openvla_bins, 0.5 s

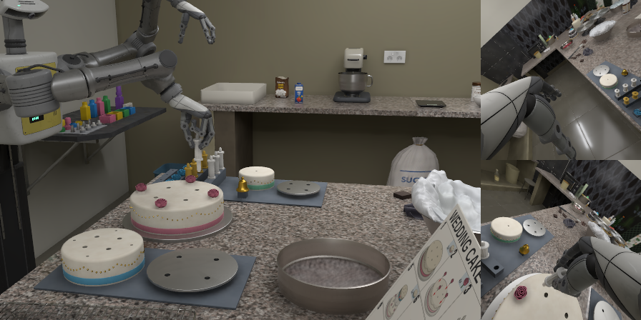R -121 -47 1465, 2 96 27, 100 0 -6, 11, tips 16 35 134, 25 63 135, 6 61 135, -11 47 60. L -173 -455 1953, 1 97 26, -97 -5 23, 104, tips 9 10 133, 25 -112 135, 6 -113 135, -11 -113 131. Base. Camera 547, -1 -96 -26

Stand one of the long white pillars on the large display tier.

128 154 114 129 133 130 0 128 128 128 128 128 128 128 128 128 128 128 128 128 128 128 128 128 128 255 128 128 128 128 128 128 128 128 128 128 128 128 128 128 128
